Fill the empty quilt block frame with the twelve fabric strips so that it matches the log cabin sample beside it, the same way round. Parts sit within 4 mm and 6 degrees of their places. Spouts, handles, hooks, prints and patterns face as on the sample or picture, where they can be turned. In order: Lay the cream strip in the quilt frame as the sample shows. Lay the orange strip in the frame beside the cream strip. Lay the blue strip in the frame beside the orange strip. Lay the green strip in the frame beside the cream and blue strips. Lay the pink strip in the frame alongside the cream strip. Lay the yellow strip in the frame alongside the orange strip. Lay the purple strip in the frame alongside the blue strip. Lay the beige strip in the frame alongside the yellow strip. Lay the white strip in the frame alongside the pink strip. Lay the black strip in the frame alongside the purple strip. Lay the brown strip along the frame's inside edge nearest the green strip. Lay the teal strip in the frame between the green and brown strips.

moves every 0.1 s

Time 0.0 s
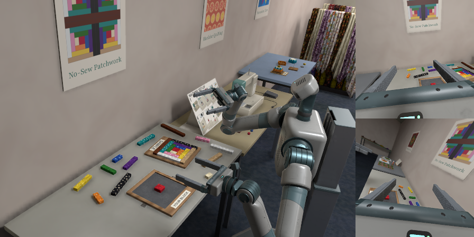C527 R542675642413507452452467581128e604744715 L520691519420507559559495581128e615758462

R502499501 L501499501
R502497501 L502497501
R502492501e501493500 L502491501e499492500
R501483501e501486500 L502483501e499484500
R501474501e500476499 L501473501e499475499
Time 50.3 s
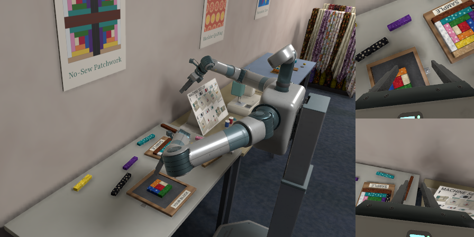C527 R524699742451582529550500586045e624675764 L500757608473592529573500568114e511673505

L536492569501519501500
L541493566501519500500
L545494564500520500500
L549495561500521500500e481507568
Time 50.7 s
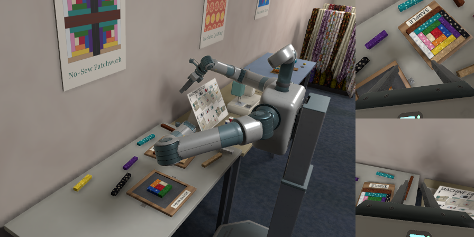C527 R524699742451582529550500586045e624675764 L512755630479591535586500551114e501676524

L553496559500521500500e484506571
L554496557501522500500e488503570
L554496557501522500500e492505571
L552497558501523500500e495503570
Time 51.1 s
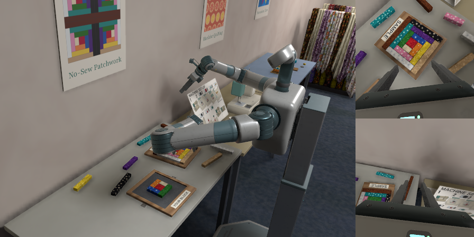C527 R524699743451582529550500586045e624675764 L528754649488591539596500530114e496677546

L549498560500523500500e499503573
L545498563500523500500e502499573
L541499566500523500500e506497574
L538499567501522500500e509496570
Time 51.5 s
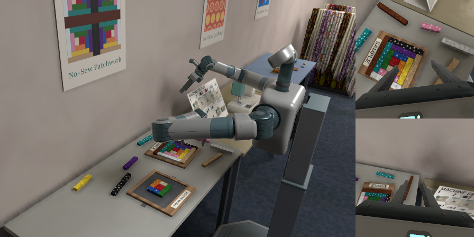C527 R524699743451582529550500586045e624675764 L541754669498592540600501505114e496677570

L536500568501522500500e513497569
L535501568501521500500e517497568
L535503568501521500500e521499567
L534503567501520500500e524501564
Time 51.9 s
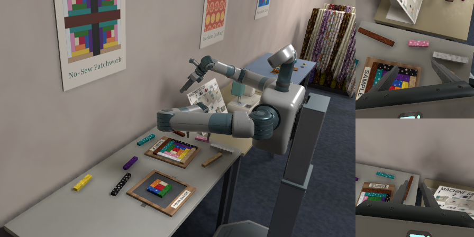C527 R524699743451582529550500586045e624675764 L552755691507592540598501481114e500676592

L532505564501518500500e527504561
L529507559501515500500e528507555
L525510549501510500500e526509545
L519513537501506500500e522511534
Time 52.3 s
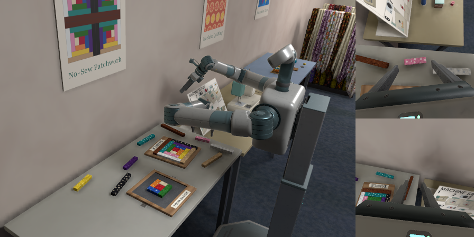C527 R524699743451582529550500586045e624675764 L559757708513592538594500467114e508677611

L512515523501503500500
L506516511
L502513503
L501510500
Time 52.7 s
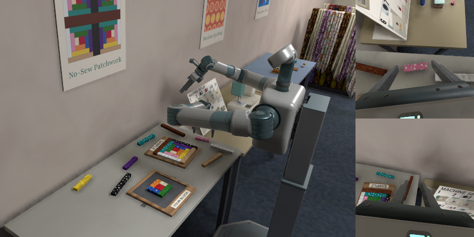C527 R524699743451582529550500586045e624675764 L562762714514591538593501464114e512681616

hold
hold
L500500499
hold
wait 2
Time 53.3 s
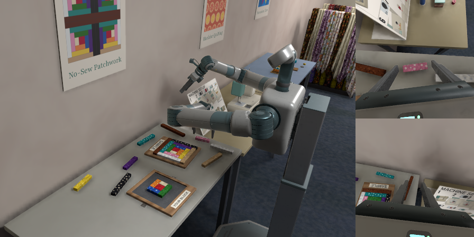C527 R524699743451582529550500586045e624675764 L562764714514591538593501464114e512682616

L500499498
L500499497
hold
hold
hold
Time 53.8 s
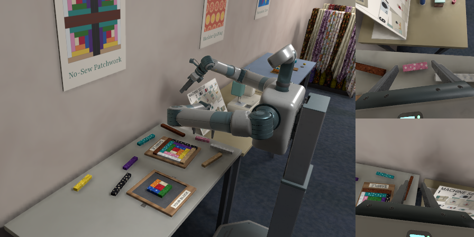C527 R524699743451582529550500586045e624675764 L562764714514591538593501464114e512682616

hold
L499504498
L499510498
L499515497499500499500
L499515497
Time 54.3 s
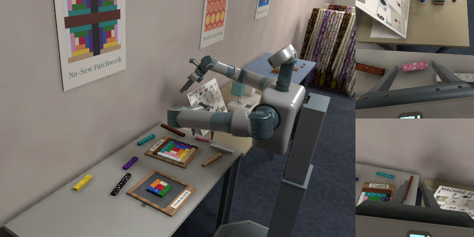C527 R524699743451582529550500586045e624675764 L562767714514591538593500464114e512684616

L500512498
L500508498
hold
hold
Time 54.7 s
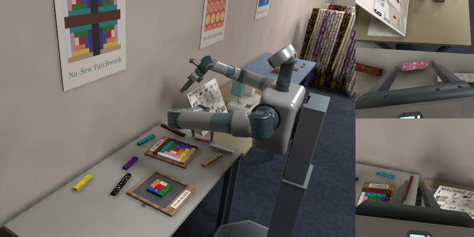C527 R524699743451582529550500586045e624675764 L562770713515592537593499464114e513686615

hold
L500499499501500500478
hold
hold
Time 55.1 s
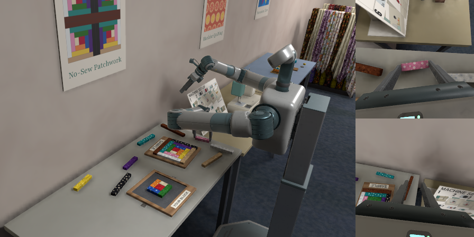C527 R524699743451582529550500586045e624675764 L561770713515591538593500464096e513686615

hold
hold
L501499499500500500494
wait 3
L500491498
L500482497
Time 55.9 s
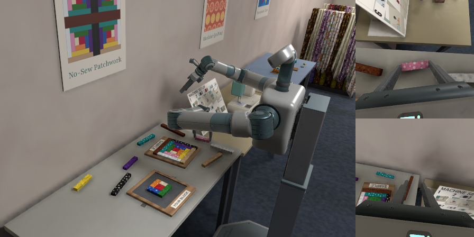C527 R524699743451582529550500586045e624675764 L562769713515591538593500464096e513686615

L495474490500496500500
L490472481500492500500
L484476472500485500500
L481481467500480500500e483490474
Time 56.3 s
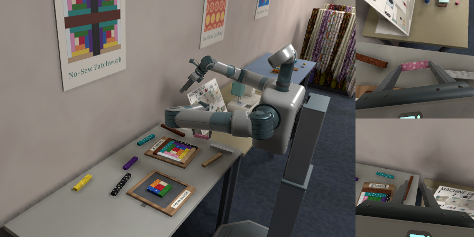C527 R524699743451582529550500586045e624675764 L558761708511591539596500474096e509682611

L480486465500476500500
L480489465500475500500
L480491466500474500500
L480492466500474500500
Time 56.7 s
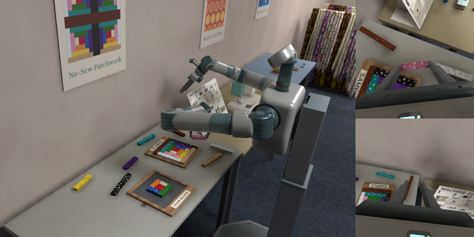C527 R524699743451582529550500586045e624675764 L552758697500591541600500501096e505681602

L480493467500474500500
L481493467500474500500e493504480
L481494467500474501500e494504482
L481494467500474501500e495503484
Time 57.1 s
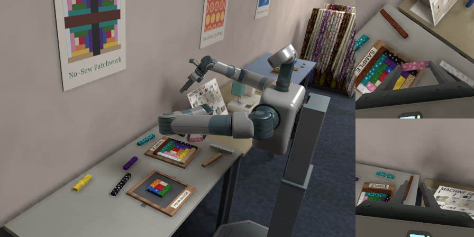C527 R524699743451582529550500586045e624675764 L547756688490591540597500525096e502682595

L481495467500474500500
L481495467500474500500
L481495466499474500500
L482496466499474500500
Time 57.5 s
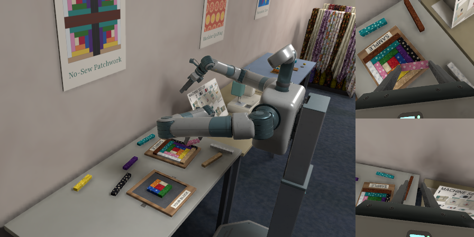C527 R524699743451582529550500586045e625675764 L540755677478591535584499555096e501684589

L482496466500474500500
L482496466500474501500e497505486
L481496466500474501500e497504486
L482496466500474501500e497504486
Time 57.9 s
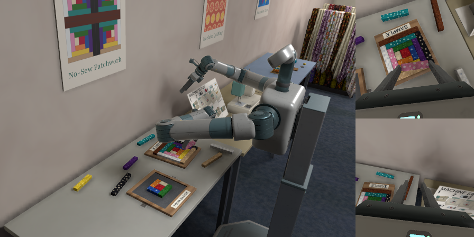C527 R524699743451582529550500586045e624675764 L535754666469591527565500576096e500686585

L482497466500474500500e498505486
L483497465500474500500
L482497465499474500500
L483497465499474500500
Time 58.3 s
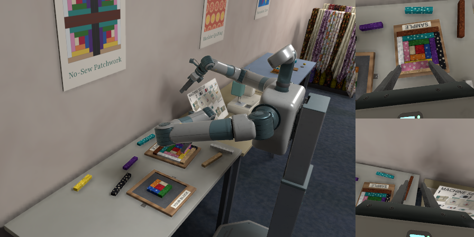C527 R524699743451582529550500586045e624675764 L529753656463591517541499591096e500688580

L483497465499474501500e496493489
L484498465500474501500e493479491
L483497465500474501500e492473491
L484498465500474500500e492473489
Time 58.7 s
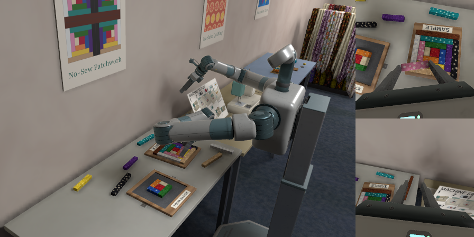C527 R524699743451582529550500586045e624675764 L525753646459591508517499598096e498684576

L484498464500474500500e493476487
L484498465500474500500e494483484
L484498464500474500500e496491481
L484499464500474500500
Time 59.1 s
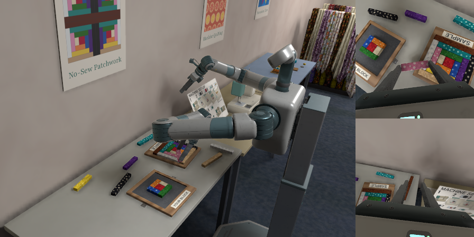C527 R524699743451582529550500586045e624675764 L519752634459591495486499599096e496678571

L484499464500474500500
L484499464499474500500
L485499464499474500500
L485499463500474500500
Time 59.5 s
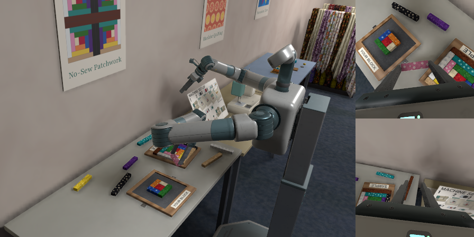C527 R524699743451582529550500586045e624675764 L514752623463591483458500591096e496679563

L485500463500474500500
L485501462500475501500e500500469
L484501462500475501500
L484502461500475501500
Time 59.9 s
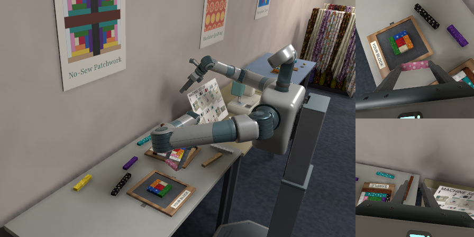C527 R524699743451582529550500586045e624675764 L510753612467591475437499578096e496680553

L483503461500475500500
L484505461500477500500
L484508464500482500500
L486512469500488500500
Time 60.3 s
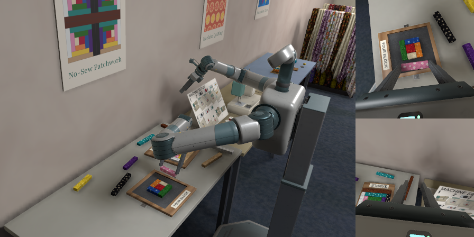C527 R524699742451582529550500586045e624675764 L504755599476591467419499558096e498680542

L491516479
L496517488
L499514495500499501500
L500510498
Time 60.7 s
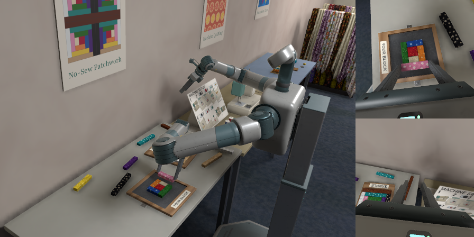C527 R524699742451582529550500586045e624675764 L502760595477591466417499555096e499683537

hold
L501502500500500500500
hold
hold
hold
